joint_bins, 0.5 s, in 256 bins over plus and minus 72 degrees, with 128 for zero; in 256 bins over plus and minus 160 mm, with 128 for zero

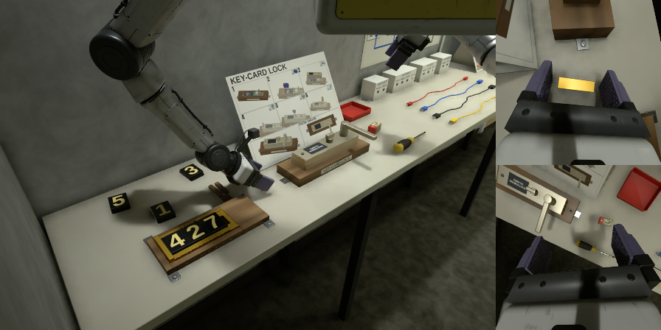R joints 29 16 -26 93 48 -93 132, 540 -112 298, 11 46 -88, 98 -18 3, 94. L joints 23 53 -99 85 55 20 162, 265 254 36, 39 -68 -62, -87 -50 0, 73. Torso joints 602. Base. Camera -523 172 604, 82 13 -55, 13 -99 -3

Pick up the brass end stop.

128 128 128 128 128 128 128 255 128 128 128 128 128 128 128 127 128 128 128 128
